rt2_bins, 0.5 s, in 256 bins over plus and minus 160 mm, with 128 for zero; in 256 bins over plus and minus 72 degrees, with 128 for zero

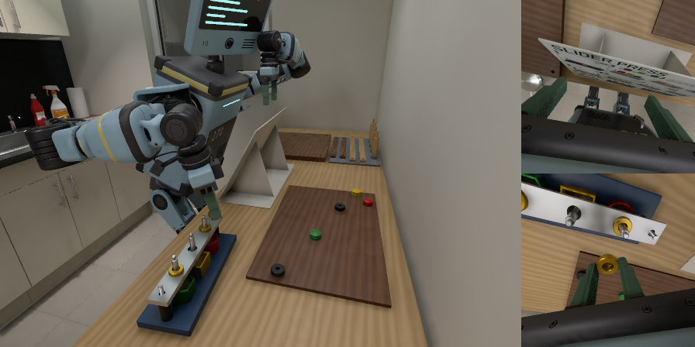R 311 -514 151, 17 13 -98, -55 84 1, 29. L 289 76 312, 0 0 -100, 0 -100 0, 110. Base. Camera 583 -1018 478, -28 88 -39, 96 29 -3

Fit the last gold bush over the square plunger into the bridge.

0 101 88 124 128 128 128 201 128 128 128 128 128 128 0 128 128 128
